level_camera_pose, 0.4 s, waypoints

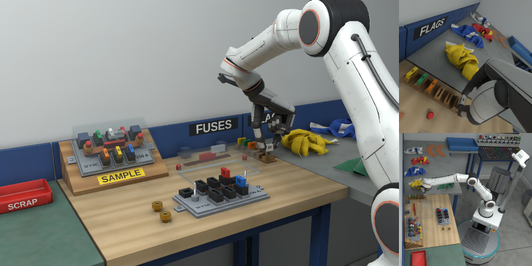R 213 356 1190, -1 100 0, 88 1 47, 11, tips 21 43 176, 22 87 178, 9 62 95, -14 58 84, -30 58 75. Base. Camera 415, 0 26 97, 100 2 0
R553589548499600500588501547011t500500500i500500500m500500500r500500500l500500500 B500500500

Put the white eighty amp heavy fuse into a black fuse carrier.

R545575537499600500572500570000t501515496i502487496m500501496r499501497l500501497
